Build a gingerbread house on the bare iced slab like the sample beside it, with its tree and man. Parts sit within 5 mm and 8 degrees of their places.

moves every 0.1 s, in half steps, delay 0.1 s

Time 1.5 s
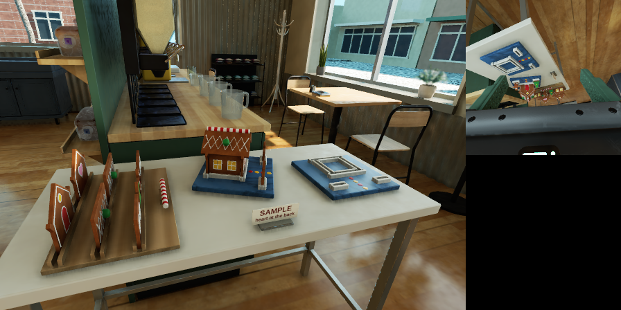C524 R700528406438578493501492400110e733446324

hold
B501502501
B503506502
B505513504
B508520506
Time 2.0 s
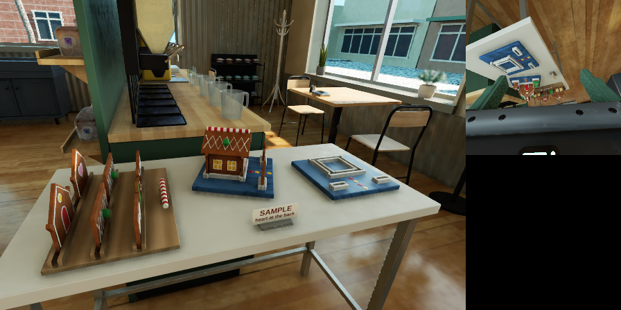C524 R697528406438578492502492400110e730446324

B511527508
B514533509
B516539511
B518545513
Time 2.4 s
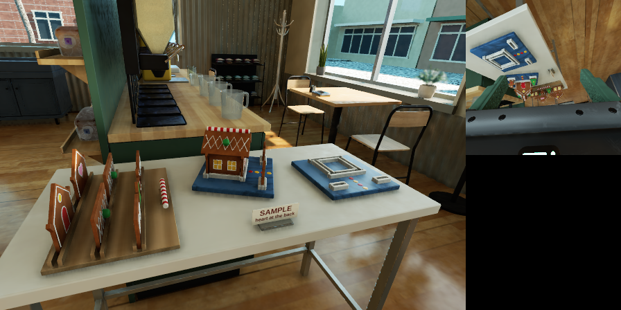C524 R683528405438578491504492400110e720446324

B519550515
B521554516
B523557517
B524561518
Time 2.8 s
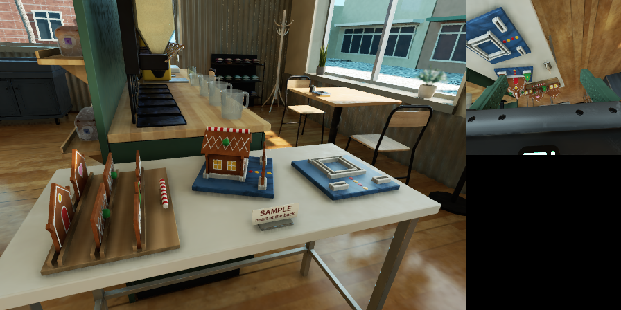C524 R651528403439578488509492401110e691446323

B525564519
B526566519
B527568520
B527569520
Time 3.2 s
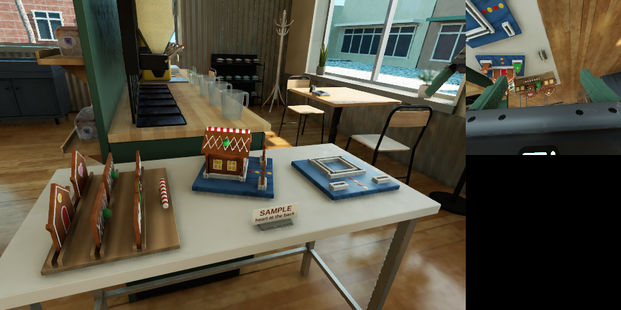C524 R621528399440578485514492401110e669446322

B527569520
B527568520
B526567520
B525565519
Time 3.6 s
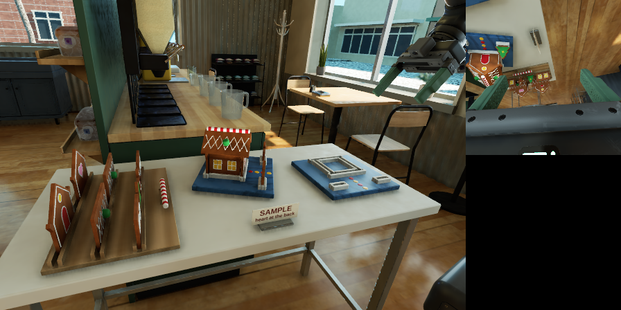C524 R580528391441578481521492402110e629446316

B524563518
B524559517
B522555516
B521551515
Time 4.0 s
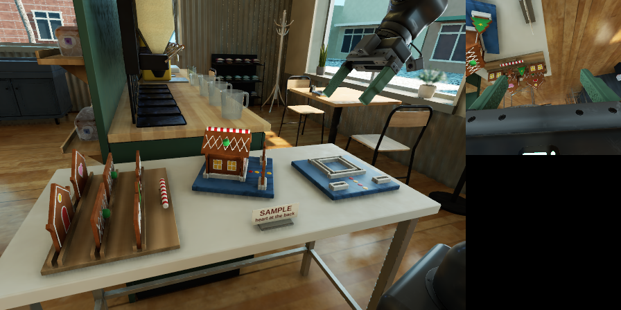C524 R549528383442578478526492404110e602446311

B519547514
B516542513
B514535511
B512529508
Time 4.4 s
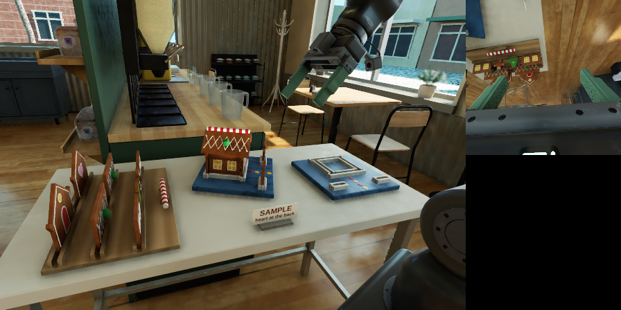C524 R527528376443578476529492405110e583446306

B509523506
B506517505
B504510503
hold
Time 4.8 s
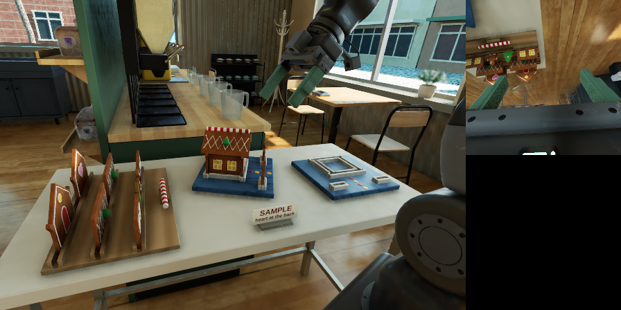C524 R518528372443578475531492405110e575446304

hold
hold
hold
hold
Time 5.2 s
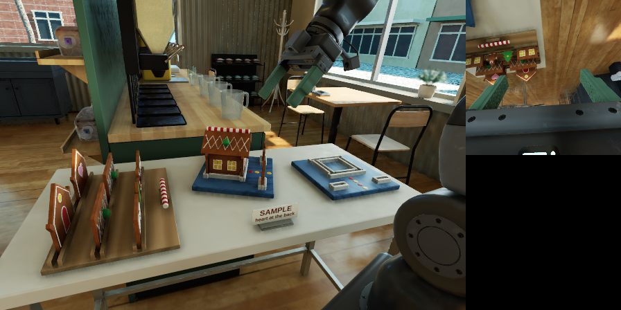C524 R518528373443578475531492405110e575446304

R493490504504498499460
R484484509508494500460
R468490518515490500460
R454502528520484498460
R444514536526480496460
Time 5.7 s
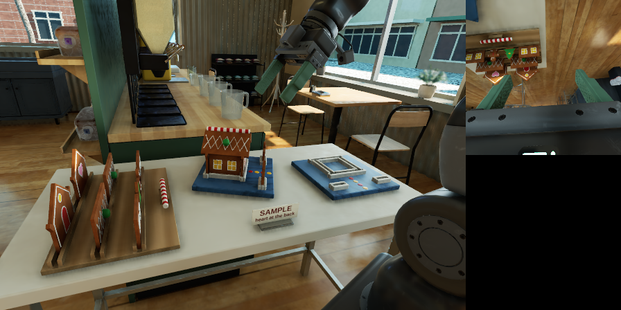C524 R515526375444580477534497406085e575446305

R438522537529478498460
R438528537530478497460
R439530539530478495465
R439532539530478495500
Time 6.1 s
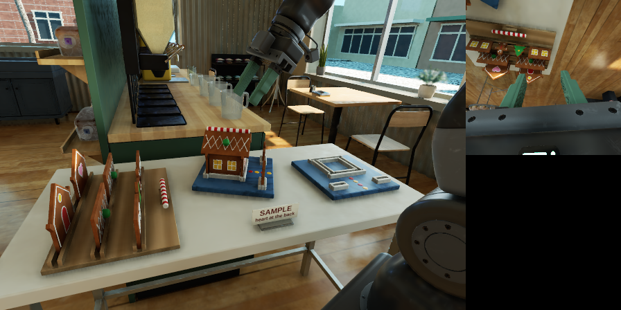C524 R502530383450585485549514414040e570446313

R439534539528476496500
R439534539527476494500
R439534539529476493500
R439536539529476491500
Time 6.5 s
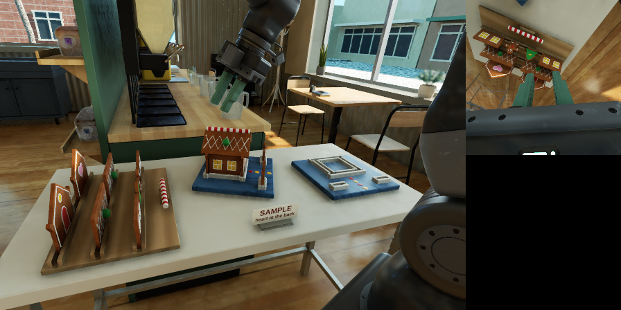C524 R487539393456590496566529431027e559448325

R439536539527476492500
R439538539526476490500
R440536537526476490500
R440536537526474490500
